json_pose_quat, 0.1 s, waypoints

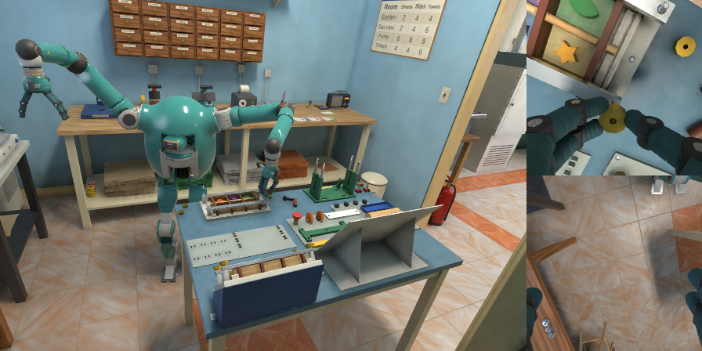R 373 -481 407, 0 0 -100, 0 100 0, 126, tips 0 -75 146, 12 74 147, -12 74 147. L 452 424 96, 0 0 -100, -57 82 0, 15, tips 0 17 144, 12 -13 146, -12 -16 146. Base. Camera 1649 128 805, -87 19 -45, 17 98 9
{"right": {"position": [0.373, -0.481, 0.407], "rotation": [0.000, 0.000, 1.000, 0.001], "gripper": 0.126, "thumb": [0.000, -0.075, 0.146], "index": [0.012, 0.074, 0.147], "middle": [-0.012, 0.074, 0.147]}, "left": {"position": [0.452, 0.424, 0.096], "rotation": [0.002, -0.301, 0.954, 0.002], "gripper": 0.015, "thumb": [0.000, 0.017, 0.144], "index": [0.012, -0.013, 0.146], "middle": [-0.012, -0.016, 0.146]}, "base": [0.000, 0.000, 0.000]}

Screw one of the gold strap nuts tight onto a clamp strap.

{"right": {"position": [0.373, -0.481, 0.408], "rotation": [0.000, 0.000, 1.000, 0.000]}, "left": {"position": [0.452, 0.421, 0.091], "rotation": [0.016, -0.387, 0.922, -0.001], "gripper": 0.000, "thumb": [0.000, -0.001, 0.136], "index": [0.012, -0.001, 0.141], "middle": [-0.012, 0.001, 0.139]}}
